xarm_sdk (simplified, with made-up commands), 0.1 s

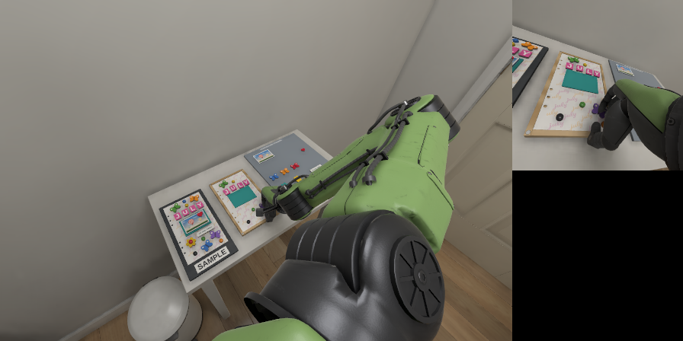R 313 -376 4, 8 12 -99, 76 -65 -2, 12, tips 18 27 107, 18 66 108, 6 43 74, -10 40 66. Base. Head -51 48. Camera 100 -62 630, 42 -52 -75, -78 -63 0
arm.set_servo_cartesian([312.6, -375.8, 3.9, -178.8, -8.4, 49.3])
arm.set_gripper_position(108)
arm.move_thumb(17.6, 27.4, 106.6)
arm.move_index(17.6, 65.9, 107.9)
arm.move_middle(6.4, 43.3, 74.2)
arm.move_ring(-10.0, 39.8, 66.3)
base.move(0.0, 0.0, 0.0)
head.move(-51.2, 48.2)

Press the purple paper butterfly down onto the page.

arm.set_servo_cartesian([312.3, -375.8, 4.6, -178.9, -8.5, 49.2])
arm.set_gripper_position(109)
arm.move_thumb(17.5, 28.0, 107.1)
arm.move_index(17.6, 65.9, 108.0)
arm.move_middle(6.4, 43.3, 74.4)
arm.move_ring(-10.0, 39.8, 66.4)
base.move(0.2, 0.0, 0.0)
head.move(-51.1, 48.2)
